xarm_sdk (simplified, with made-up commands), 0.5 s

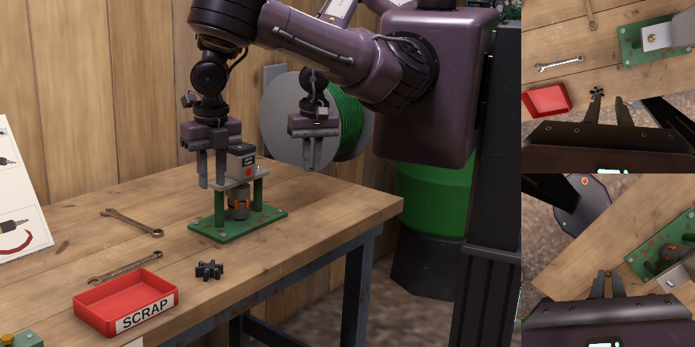R 318 -75 134, 0 0 -100, 77 63 0, 12. L 409 223 174, 0 0 -100, -54 -84 0, 26. Base. Camera -168 1164 578, 42 -84 -33, -89 -45 1
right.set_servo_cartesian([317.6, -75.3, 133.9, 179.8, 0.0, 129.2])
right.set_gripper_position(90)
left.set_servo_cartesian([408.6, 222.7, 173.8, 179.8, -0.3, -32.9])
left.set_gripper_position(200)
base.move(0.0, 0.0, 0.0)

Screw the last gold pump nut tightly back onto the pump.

right.set_servo_cartesian([407.4, -35.6, 165.9, 180.0, -0.2, 134.6])
right.set_gripper_position(0)
left.set_servo_cartesian([383.0, 281.9, 128.4, 180.1, 0.0, 10.8])
base.move(0.0, 0.1, 0.0)
